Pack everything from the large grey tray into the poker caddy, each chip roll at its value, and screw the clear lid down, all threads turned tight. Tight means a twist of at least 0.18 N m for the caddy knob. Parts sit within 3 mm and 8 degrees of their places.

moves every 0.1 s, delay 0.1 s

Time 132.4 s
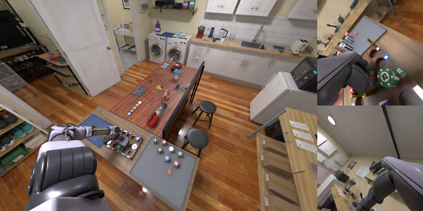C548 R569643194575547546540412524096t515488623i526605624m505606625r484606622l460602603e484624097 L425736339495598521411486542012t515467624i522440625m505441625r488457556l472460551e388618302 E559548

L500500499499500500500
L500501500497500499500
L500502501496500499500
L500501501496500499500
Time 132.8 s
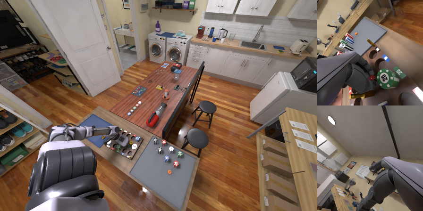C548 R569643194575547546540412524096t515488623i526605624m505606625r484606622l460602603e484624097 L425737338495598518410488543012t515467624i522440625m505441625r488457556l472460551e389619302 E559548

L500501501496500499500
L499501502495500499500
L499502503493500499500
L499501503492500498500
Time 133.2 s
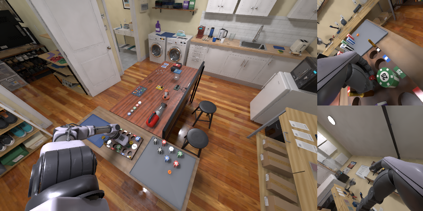C548 R569643194575547546540412524096t515488623i526605624m505606625r484606622l460602603e484624097 L425737339497599511410492544012t515467624i522440625m505441625r488457556l472460551e392621303 E559548

L499500504491500498500
L499500503491500498500
L500500502494500499500
hold
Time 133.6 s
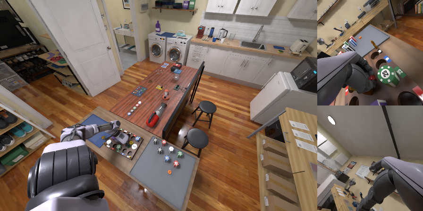C548 R569643194575547546540412524096t515488623i526605624m505606625r484606622l460602603e484624097 L425737340500600500410500544012t515467624i522440625m505441625r488457556l472460551e397625305 E559548

hold
Lt500492498i500503499m500504498
L500499500t500497500i500501500m500501500
Lt500501500i500499500m500499500
hold
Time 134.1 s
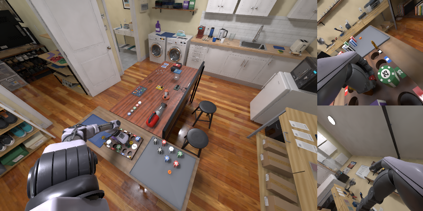C548 R569643194575547546540412524096t515488623i526605624m505606625r484606622l460602603e484624097 L425737340500600500410500544013t515468624i522440625m505440625r488457556l472460551e397625305 E559548

Li500499500m500499500
Lt500501500i500499500m500499500
Lt500503500i500497500m500497500
Lt500505500i500496500m500496500
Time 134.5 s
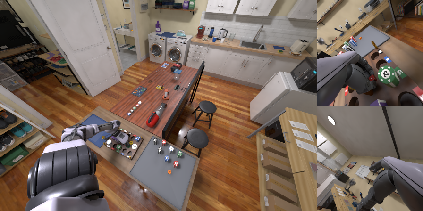C548 R569643194575547546540412524096t515488623i526605624m505606625r484606622l460602603e484624097 L425737340500600500410500544016t515469624i522438625m505439625r488457556l472460551e397625305 E559548

Lt500503500i500496500m500495500r500501503l500501502
Lt500502500i500497500r500502506l500501504
L500496500r500503507l500501504
L500493500i500499500m500499500r500501505l500501505
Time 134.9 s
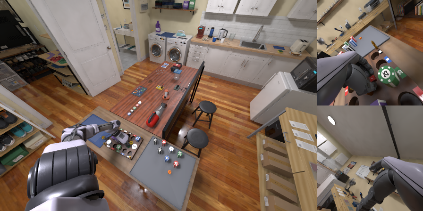C548 R569643194575547546540412524096t515488623i526605624m505606625r484606622l460602603e484624097 L425737340500600500410500544024t515473624i522434625m505434625r488459560l472461554e396624305 E559548

L499491501r500500504
L500491500l500501503
L500494500r500500502l500501502
hold
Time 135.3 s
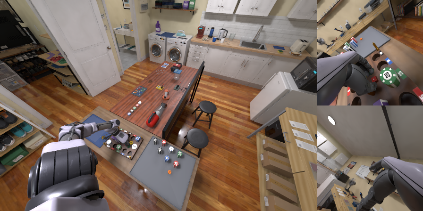C548 R569643194575547546540412524096t515488623i526605624m505606625r484606622l460602603e484624097 L425733340500600500410500544025t515473624i522433625m505433625r489460565l473462558e394621307 E559548

L500500500
hold
hold
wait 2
L500493500t500504500i500496500m500496500
